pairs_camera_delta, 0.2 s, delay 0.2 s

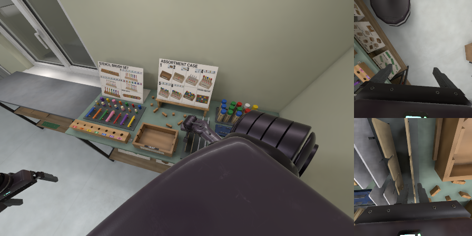R 89 94 855, 8 33 94, -97 -21 15, 24. L -557 288 486, 0 58 81, -76 53 -38, 110. Base. Head -41 54. Camera 1631, 0 -58 -81

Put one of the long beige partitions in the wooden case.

R: position x=-1 y=+18 z=+25 rotation rx=+0.1 ry=-0.1 rz=+0.0 | L: position x=+0 y=+0 z=+0 | base forward=+0 left=+0 turn_left=+0.0
